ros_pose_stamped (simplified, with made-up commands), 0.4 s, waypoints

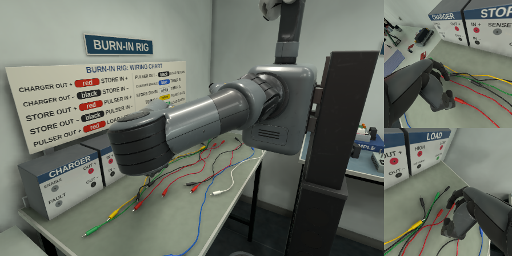R 403 -271 99, 5 23 -97, 19 -96 -22, 12, tips 17 26 108, 26 66 109, 6 44 75, -13 40 67. L 399 233 97, 2 -21 -98, -42 -89 19, 13, tips 18 -26 108, 26 -66 109, 6 -44 75, -13 -40 67. Base. Camera -53 717 495, 49 -80 -33, -85 -52 0
right_pose: {position: {x: 0.4034, y: -0.2708, z: 0.0993}, orientation: {x: -0.989, y: -0.090, z: -0.034, w: 0.114}}
right_gripper: {position: 0.0123}
right_thumb: {thumb_x: 0.0173, thumb_y: 0.0263, thumb_z: 0.1077}
right_index: {index_x: 0.0257, index_y: 0.0664, index_z: 0.1090}
right_middle: {middle_x: 0.0056, middle_y: 0.0438, middle_z: 0.0752}
right_ring: {ring_x: -0.0131, ring_y: 0.0399, ring_z: 0.0671}
left_pose: {position: {x: 0.3987, y: 0.2325, z: 0.0967}, orientation: {x: 0.971, y: -0.213, z: 0.032, w: 0.103}}
left_gripper: {position: 0.0130}
left_thumb: {thumb_x: 0.0176, thumb_y: -0.0258, thumb_z: 0.1077}
left_index: {index_x: 0.0257, index_y: -0.0664, index_z: 0.1089}
left_middle: {middle_x: 0.0056, middle_y: -0.0441, middle_z: 0.0750}
left_ring: {ring_x: -0.0131, ring_y: -0.0404, ring_z: 0.0671}
base: {forward: 0.0000, left: 0.0000, turn_left: 0.000}

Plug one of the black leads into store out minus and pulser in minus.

right_pose: {position: {x: 0.4119, y: -0.2836, z: 0.0984}, orientation: {x: -0.991, y: 0.060, z: -0.064, w: 0.103}}
right_gripper: {position: 0.0122}
right_thumb: {thumb_x: 0.0173, thumb_y: 0.0266, thumb_z: 0.1073}
right_index: {index_x: 0.0256, index_y: 0.0668, index_z: 0.1093}
right_middle: {middle_x: 0.0056, middle_y: 0.0438, middle_z: 0.0754}
right_ring: {ring_x: -0.0131, ring_y: 0.0399, ring_z: 0.0669}
left_pose: {position: {x: 0.4060, y: 0.2223, z: 0.0939}, orientation: {x: 0.990, y: -0.089, z: 0.056, w: 0.095}}
left_thumb: {thumb_x: 0.0175, thumb_y: -0.0263, thumb_z: 0.1070}
left_index: {index_x: 0.0258, index_y: -0.0667, index_z: 0.1082}
left_middle: {middle_x: 0.0056, middle_y: -0.0443, middle_z: 0.0750}
left_ring: {ring_x: -0.0131, ring_y: -0.0404, ring_z: 0.0672}
base: {forward: 0.0001, left: 0.0000, turn_left: 0.000}
